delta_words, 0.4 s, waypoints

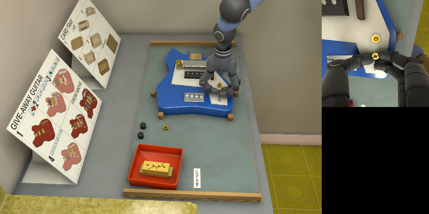R 184 849 1009, 0 100 0, 98 0 -18, 5, tips 0 -16 159, 15 15 161, -15 7 158. Base. Camera 911, -3 67 74, 100 5 0

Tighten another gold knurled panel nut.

R left 5 down 1 away 3 cw 46 close 5t500506497i500493497m500498499 B500500500
